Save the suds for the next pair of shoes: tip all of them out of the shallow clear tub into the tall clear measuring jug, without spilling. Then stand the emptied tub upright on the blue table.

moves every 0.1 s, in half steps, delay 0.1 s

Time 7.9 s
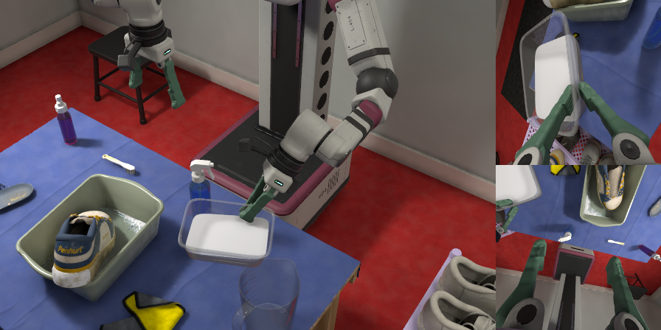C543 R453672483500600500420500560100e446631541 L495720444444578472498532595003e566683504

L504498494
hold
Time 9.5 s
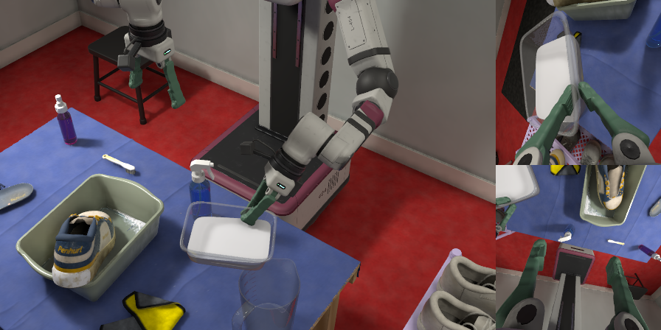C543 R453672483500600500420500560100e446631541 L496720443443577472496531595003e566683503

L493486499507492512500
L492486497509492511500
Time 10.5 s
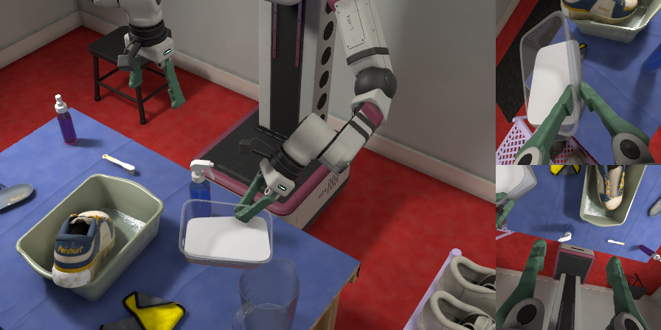C543 R453672483500600500420500560100e446631541 L492716442437573475482518597003e565682502

L500496500499498503500
L500496500
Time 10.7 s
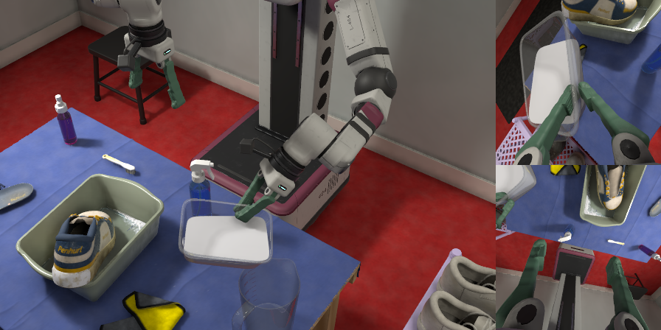C543 R453672483500600500420500560100e446631541 L493716442436573475481517597003e565682502

L500494500501498502500
L500494500
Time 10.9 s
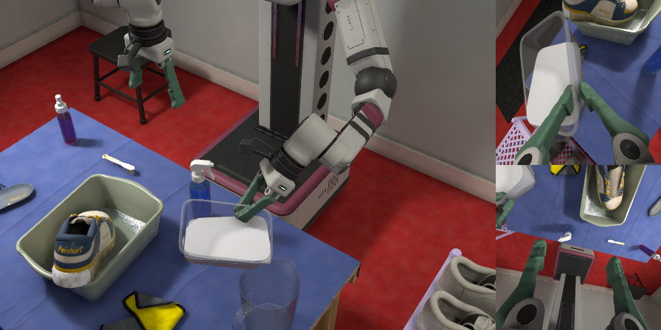C543 R453672483500600500420500560100e446631541 L492716442436572475480516597003e565682502

L498494501499500503500
L498494501499500503500
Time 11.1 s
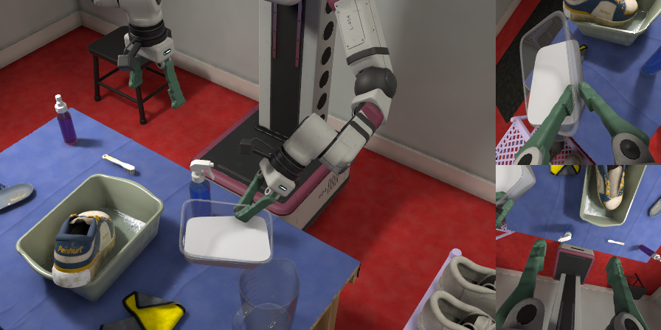C543 R453672483500600500420500560100e446631541 L492716441436572475480516597003e565682501

L500496500499498503500
L500496500499498503500
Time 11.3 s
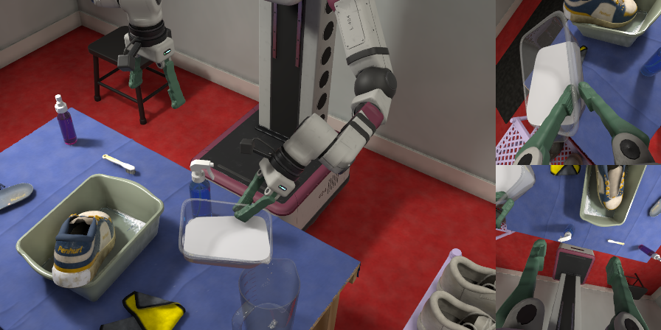C543 R453672483500600500420500560100e446631541 L492716441435572475479515597003e565682501

L500496500501498502500
L498494501501498502500
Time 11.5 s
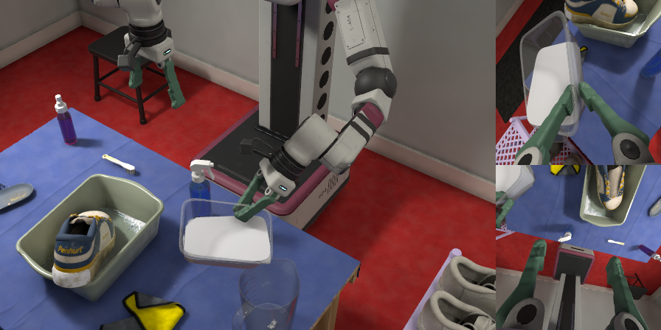C543 R453672483500600500420500560100e446631541 L492716441435572475479514597003e565682501

L498494501499498503500
L500494500
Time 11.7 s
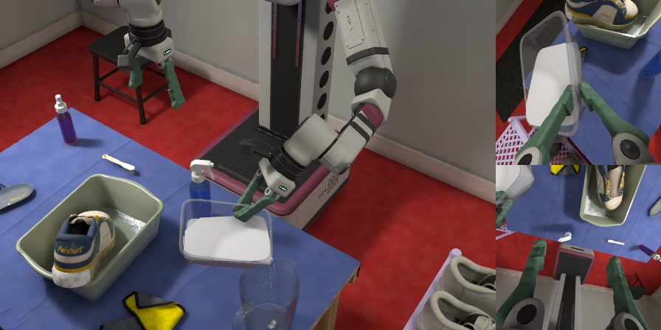C543 R453672483500600500420500560100e446631541 L492715441435571475478513597003e565681501

L500496500499500503500
L499494498502498504500
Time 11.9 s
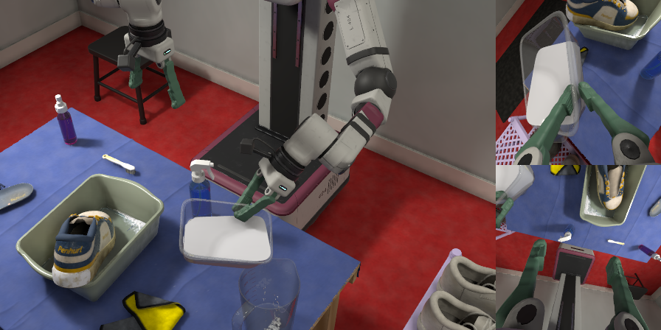C543 R453672483500600500420500560100e446631541 L492715441434571475477513597003e565682501

hold
L500494500499498503500
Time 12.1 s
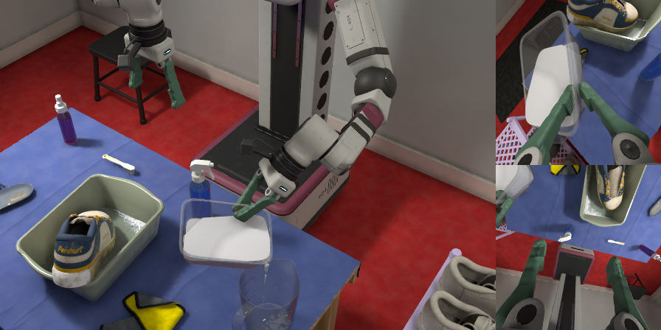C543 R453672483500600500420500560100e446631541 L492715441434571475476511596003e565681501

hold
L498496501499500503500
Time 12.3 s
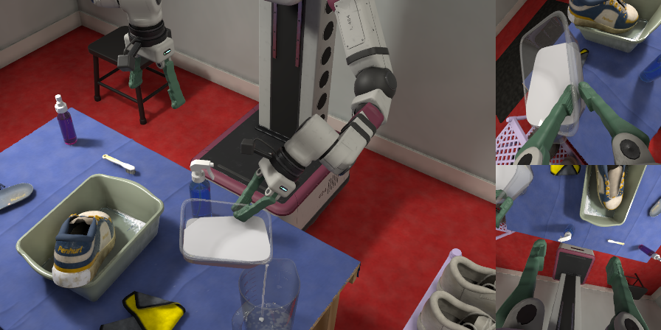C543 R453672483500600500420500560100e446631541 L492715441433570475476511596003e565681501

L498496501501500502500
L498494501501498502500
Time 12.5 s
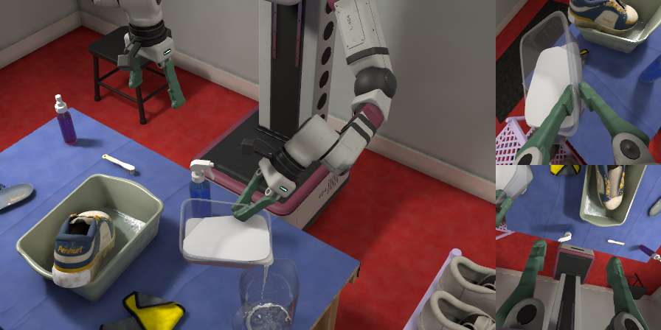C543 R453672483500600500420500560100e446631541 L491715441433570475476511596003e565681501

L500494500501498502500
L500496500500498504500
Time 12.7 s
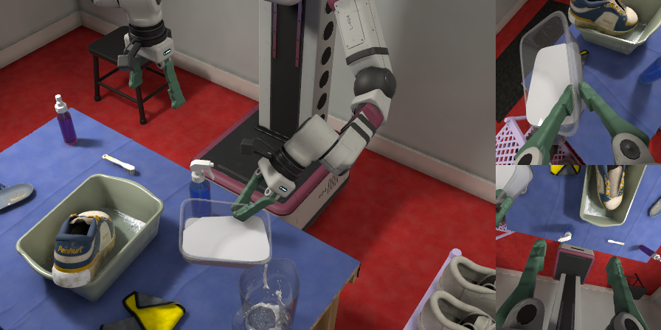C543 R453672483500600500420500560100e446631541 L491714441433570476475509596003e565681501

L499496498500498504500
L500496500501498502500
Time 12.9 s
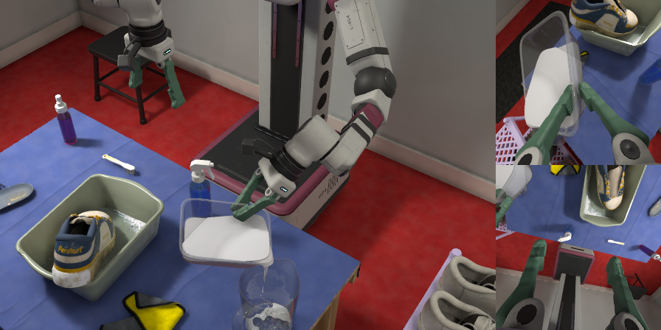C543 R453672483500600500420500560100e446631541 L491714441432569476474508596003e565681501

L500494500501498502500
L500494500499498503500
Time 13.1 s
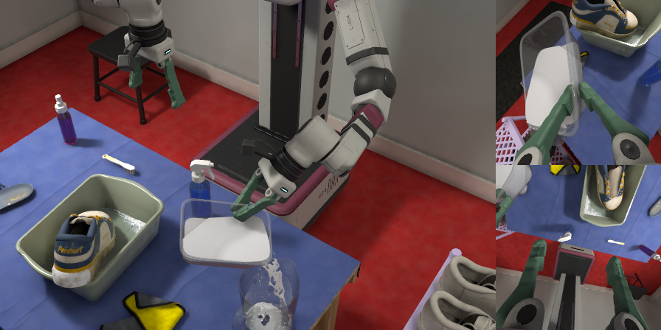C543 R453672483500600500420500560100e446631541 L491714440432569476473507596003e565681501

L499494498500498504500
hold
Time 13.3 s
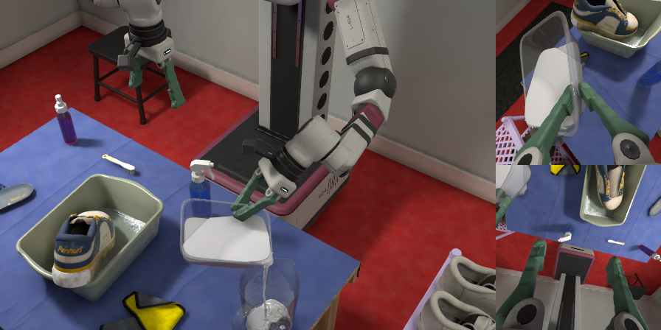C543 R453672483500600500420500560100e446631541 L491714440431568475472506596003e565681501

L498494501501498502500
L498496501
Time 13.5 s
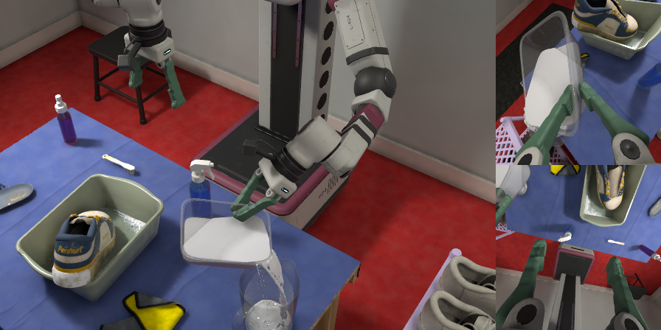C543 R453672483500600500420500560100e446631541 L491713440430568476472505596003e565681501

hold
hold
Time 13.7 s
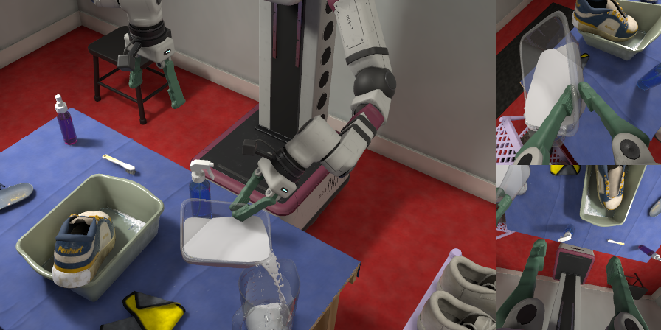C543 R453672483500600500420500560100e446631541 L491713440430568476471505596003e565681501

hold
hold
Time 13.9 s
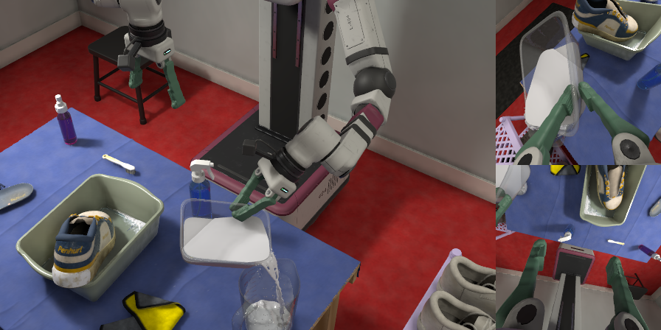C543 R453672483500600500420500560100e446631541 L491713440430568476471505596003e564681501

hold
hold
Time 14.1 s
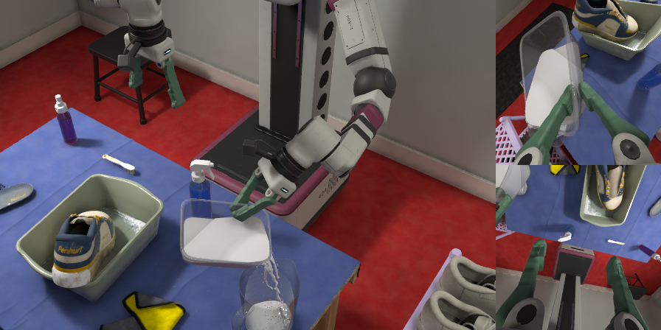C543 R453672483500600500420500560100e446631541 L491713440430568476471505596003e564681501

L503498501
hold
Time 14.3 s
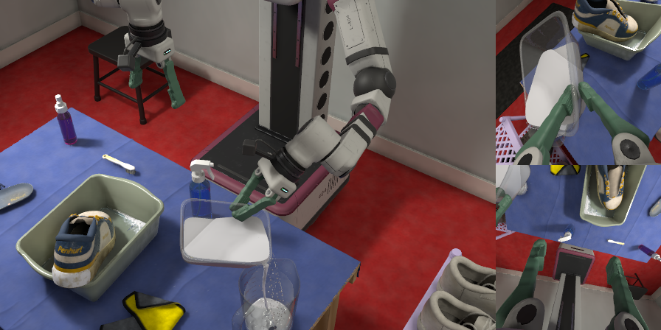C543 R453672483500600500420500560100e446631541 L491713440430568476471505596003e564681501

hold
hold
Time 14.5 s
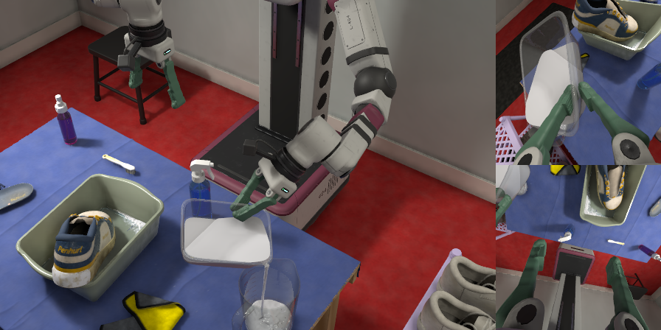C543 R453672483500600500420500560100e446631541 L491713440430568476471505596003e565681501

hold
hold
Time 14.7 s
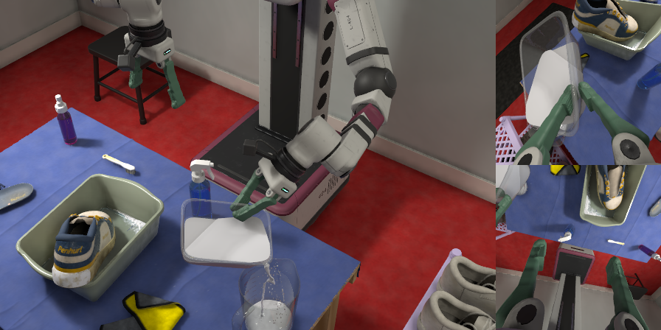C543 R453672483500600500420500560100e446631541 L491713440430568476471505596003e565681501

L500496500501500502500
L499496498502500504500
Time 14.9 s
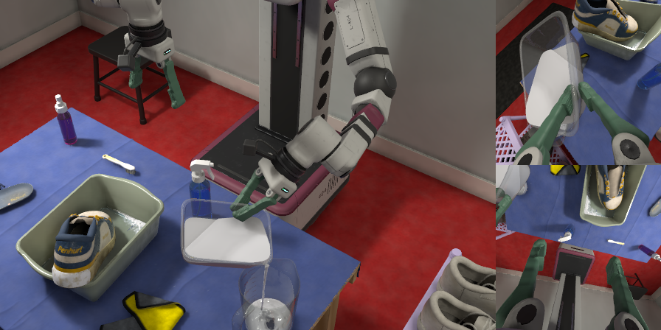C543 R453672483500600500420500560100e446631541 L491713440430567476471505596003e565681501

L499496498502498504500
L497494499502498504500
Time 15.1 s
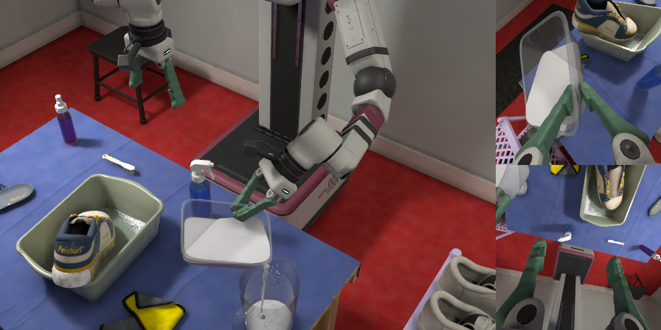C543 R453672483500600500420500560100e446631541 L491713440429567477471503596003e564681501

L497494499500498504500
L499494498500498504500
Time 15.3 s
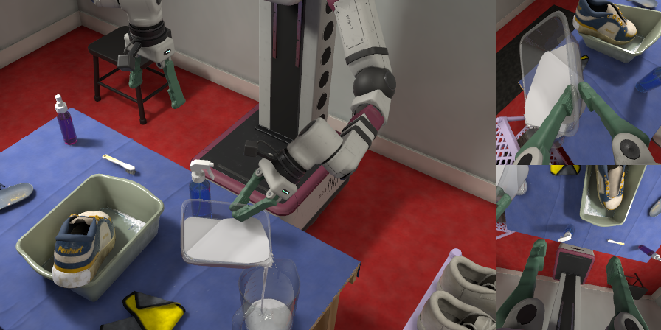C543 R453672483500600500420500560100e446631541 L490713439429566477470501595003e564681501

L500496500502498504500
L500496500502498504500
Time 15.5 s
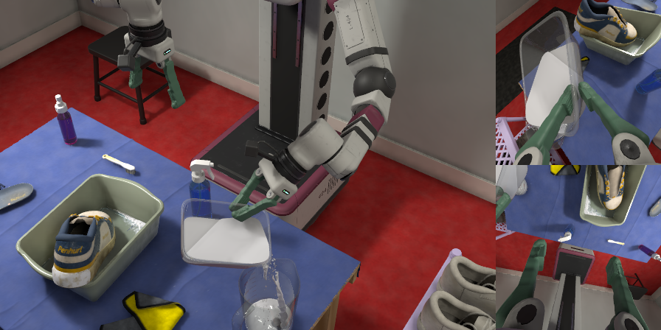C543 R453672483500600500420500560100e446631541 L490712439428565476469500595003e564681501

L499496498502498504500
L499496498502498506500
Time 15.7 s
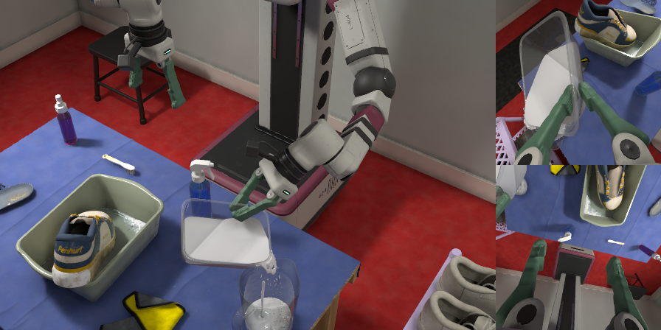C543 R453672483500600500420500560100e446631541 L490712439427564477469499595003e564681501

L497494499502498506500
L499494498502498504500
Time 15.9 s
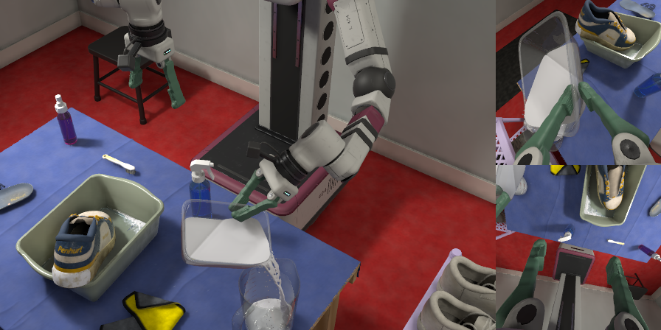C543 R453672483500600500420500560100e446631541 L490712439426563477468497595003e564681501

L499494498502498506500
L499494498502496506500
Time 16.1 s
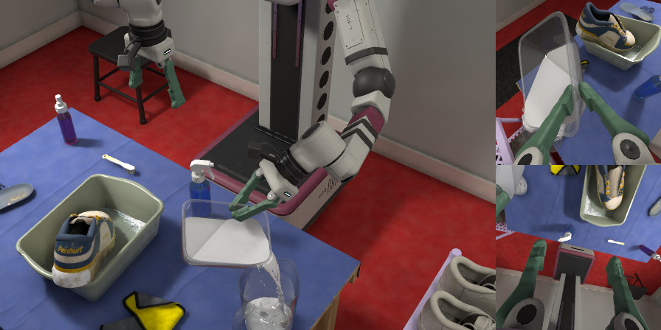C543 R453672483500600500420500560100e446631541 L490712439425562477467495594003e564681501

L498496496504496505500
L498494496505498507500
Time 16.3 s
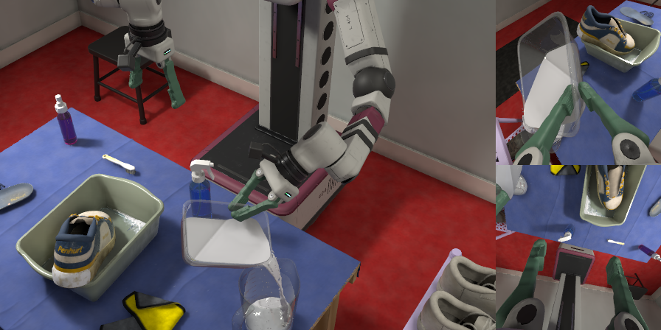C543 R453672483500600500420500560100e446631541 L490711438424561477466493594003e564681501

L499494498503498507500
L499494498502496506500
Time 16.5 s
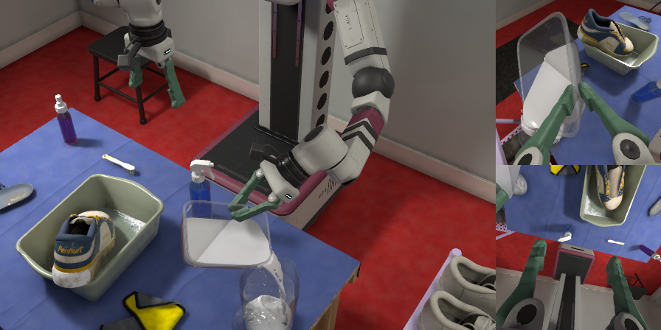C543 R453672483500600500420500560100e446631541 L490711438423559478466490593003e563681500

L498496496503496507500
L498496496504498509500
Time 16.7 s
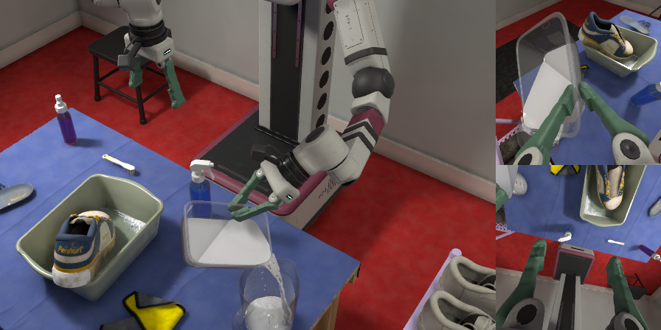C543 R453672483500600500420500560100e446631541 L489710437422558478464487593003e564681501

L500494496506498508500
L500494496506496508500
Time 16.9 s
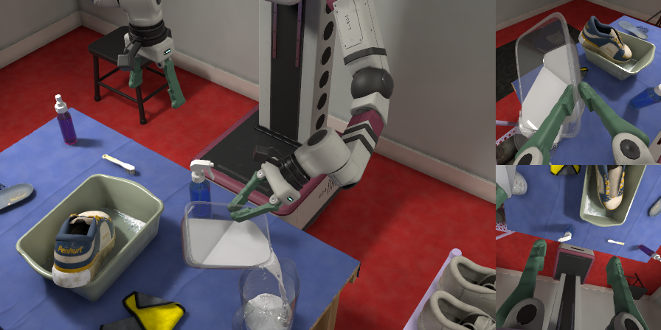C543 R453672483500600500420500560100e446631541 L489710437420555478464484592003e563681501

L500494496504496509500
L500494496505496511500
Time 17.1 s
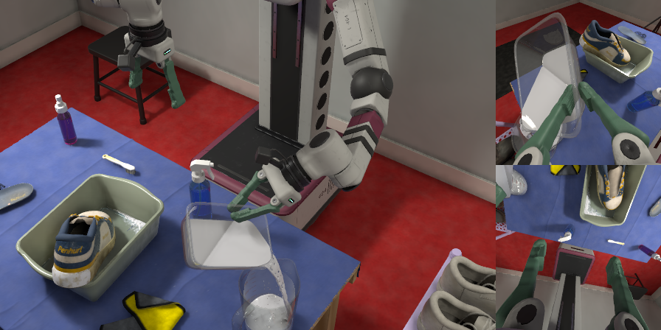C543 R453672483500600500420500560100e446631541 L489709436418553479464481591003e563681500

L499494494505496513500
L499494494505496513500
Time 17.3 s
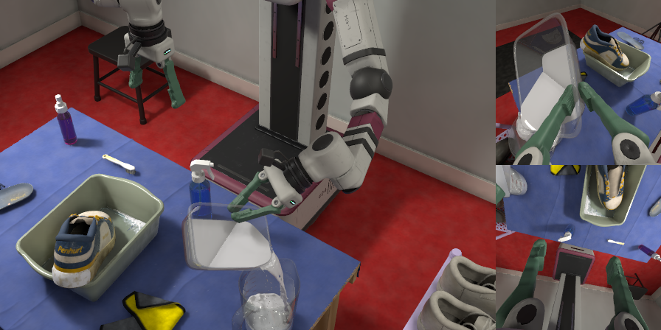C543 R453672483500600500420500560100e446631541 L489709436416550479463477590003e563682501

L499494494506496515500
L499494494506496515500
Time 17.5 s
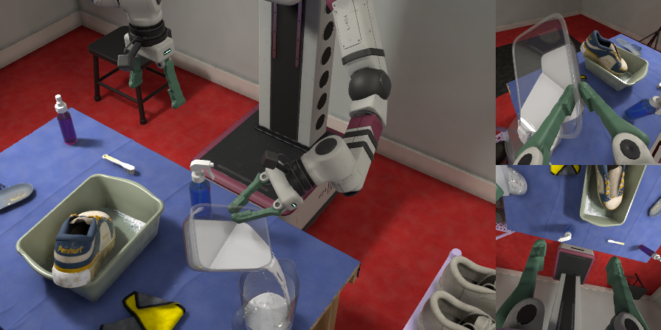C543 R453672483500600500420500560100e446631541 L489708435414546479463472589003e562682501

L501494493506494515500
L503494492507494517500
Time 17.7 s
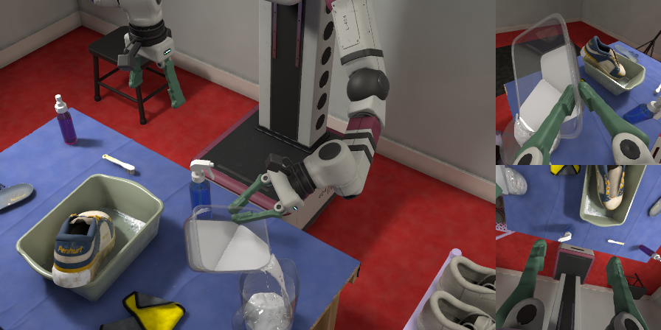C543 R453672483500600500420500560100e446631541 L489708434411541479464468587003e561682501

L503496492507494517500
L503494492506494519500
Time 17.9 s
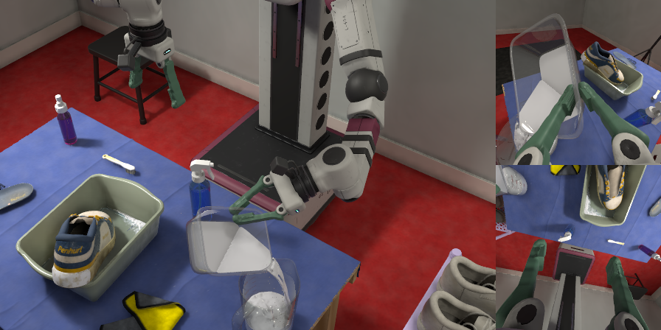C543 R453672483500600500420500560100e446631541 L490707433409536478464463586002e560683501

L505494491504494520500
L505496491505494522500
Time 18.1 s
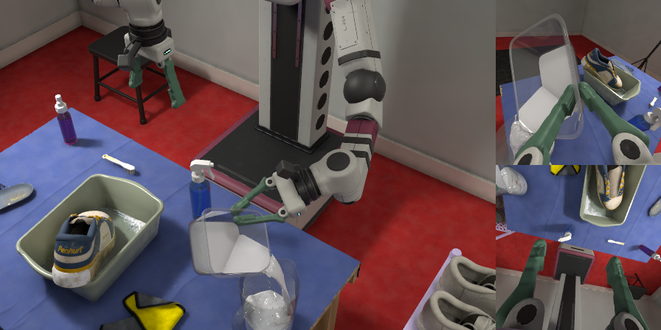C543 R453672483500600500420500560100e446631541 L490707432407530477465458584002e559683501

L507496491506492524500
L509496490506492525500
